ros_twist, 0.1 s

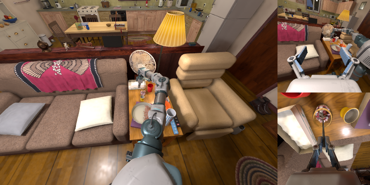R 285 -785 134, 13 4 -99, -22 98 1, 8. L 476 193 531, 6 -100 -7, -98 -7 17, 96. Base. Head -72 50. Camera 62 -76 913, 19 -61 -77, -95 -31 0

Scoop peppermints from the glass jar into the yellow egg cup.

right_twist: {linear: {x: 0.059, y: 0.011, z: -0.004}, angular: {x: -0.13, y: 0.71, z: 0.00}}
right_gripper: {position: 0.000}
left_twist: {linear: {x: 0.000, y: 0.000, z: 0.000}, angular: {x: 0.00, y: 0.00, z: 0.00}}
left_gripper: {position: 0.096}
cmd_vel: {linear: {x: 0.000, y: 0.000}, angular: {z: 0.00}}
head: {pan: 0.00, tilt: 0.00}
